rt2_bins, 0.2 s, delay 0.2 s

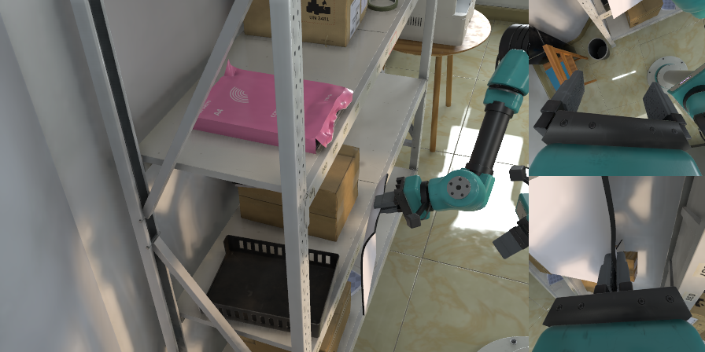R 640 120 1137, 89 -26 -38, 37 -11 92, 5. L 423 364 1255, 45 -27 -85, -77 -60 -22, 94. Camera 853 1199 2133, 4 -77 -64, -100 1 -7

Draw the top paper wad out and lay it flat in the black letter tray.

0 128 128 128 128 128 128 255 128 128 128 128 128 128 0
